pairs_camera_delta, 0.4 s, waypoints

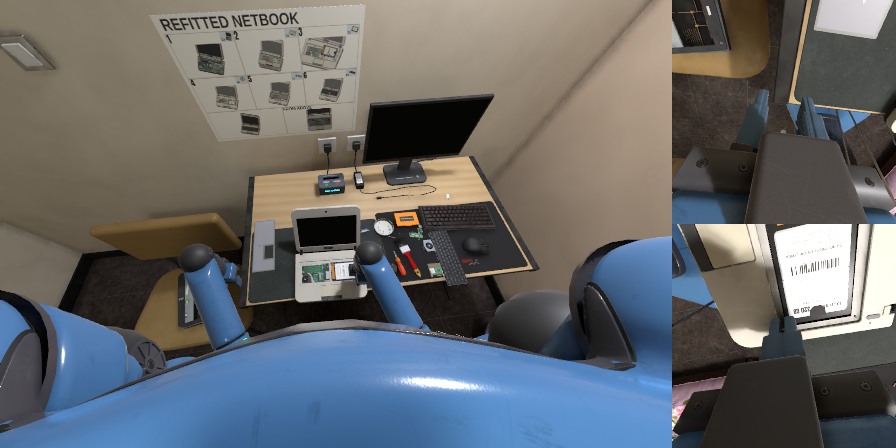R 85 195 827, -3 49 87, -8 -87 49, 3. L -348 197 761, -1 50 87, 100 -6 4, 34. Base. Head -5 60. Camera 1614, 0 -50 -87

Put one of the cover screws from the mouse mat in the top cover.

R: position x=-3 y=+2 z=-1 rotation rx=-0.5 ry=-0.4 rz=+0.2 grip=+3 | base forward=+0 left=+0 turn_left=+0.0
